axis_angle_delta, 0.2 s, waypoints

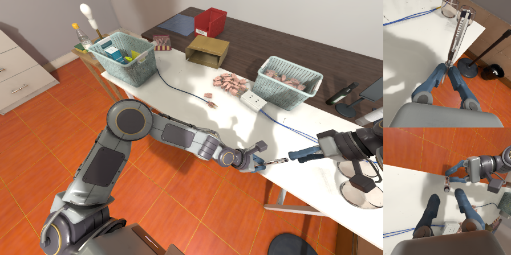R 483 -167 190, -23 40 -88, -44 77 47, 30. L 450 -112 86, 44 -76 -47, -87 -50 0, 4. Base. Camera 214 34 558, 41 27 -87, 55 -83 0

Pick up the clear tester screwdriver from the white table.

right position: 0.1 0.4 0.0; rotation: -0.10 -0.98 0.18 0.1
left position: 0.2 0.4 0.0; rotation: 0.88 -0.27 -0.39 0.1; gripper: 0.0
base: 1.6 3.9 2.3
